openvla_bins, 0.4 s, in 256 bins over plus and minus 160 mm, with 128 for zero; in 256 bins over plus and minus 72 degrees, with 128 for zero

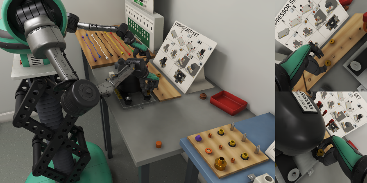R 46 -1 1148, 0 84 55, 65 -42 64, 20, tips 8 30 123, 25 63 125, 7 66 125, -10 40 61, -21 40 55. L 22 -176 1381, 1 84 55, -99 6 -8, 36, tips 15 -21 124, 24 -73 126, 6 -72 125, -10 -40 66, -22 -40 59. Base. Camera 1485, -1 -84 -55

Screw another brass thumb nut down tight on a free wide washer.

128 127 127 128 152 143 9 131 136 124 128 123 126 128 124 126 128 128 127 128 128 126 128 128 128 128 128 128 96 128 128 128 128 128 128 128 128 128 128 128 128 128 128 128 128 128 128
